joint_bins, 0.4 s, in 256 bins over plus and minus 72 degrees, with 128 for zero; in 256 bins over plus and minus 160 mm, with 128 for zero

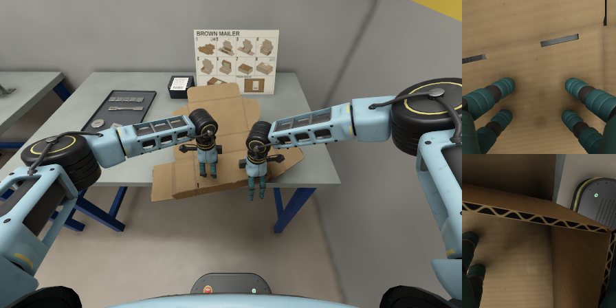R joints 98 20 -126 93 -83 56 61, 451 -78 864, 1 1 -100, -99 -15 -1, 112, tips 19 -66 131, 19 66 131, -19 67 130, -19 -66 131. L joints 73 23 -92 79 -104 79 57, 501 77 866, 0 0 -100, 100 -1 0, 47, tips 19 32 130, 19 -31 130, -19 -36 130, -19 32 130. Torso joints 740. Base. Head 0 52. Camera 121 -1 1433, 62 0 -79, 0 -100 0

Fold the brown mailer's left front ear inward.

128 128 128 128 128 128 128 255 128 128 128 128 128 128 128 127 128 128 127 128 128 128 128 129 128 128 128 135 128 128 128 128 127 128 128 127 128 128 128 128 128 128 128 128 128 128
